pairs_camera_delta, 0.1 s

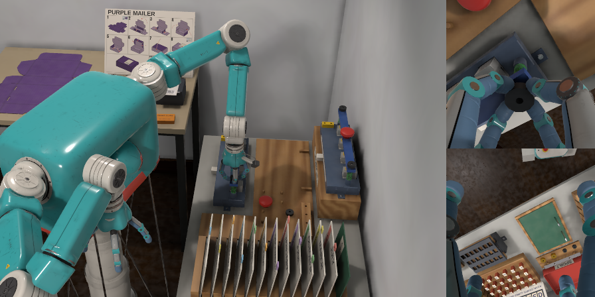R -246 219 1309, 0 78 62, 98 -12 16, 126, tips 0 -73 123, 72 0 123, 0 72 123, -72 0 123. L 36 99 1927, 0 78 62, 10 62 -78, 20, tips 0 16 123, 18 0 122, 0 -18 122, -16 0 122. Base. Camera 1388, 1 -78 -62

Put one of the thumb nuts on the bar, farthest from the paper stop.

R: position x=+0 y=+0 z=+0 | L: position x=+0 y=+0 z=+2 rotation rx=+0.2 ry=+5.2 rz=+4.4 grip=-14 thumb thumb_x=+0 thumb_y=-3 thumb_z=-2 index index_x=-5 index_y=+1 index_z=-1 middle middle_x=+0 middle_y=+5 middle_z=-2 ring ring_x=+5 ring_y=+1 ring_z=-1 | base forward=+0 left=+0 turn_left=+0.0
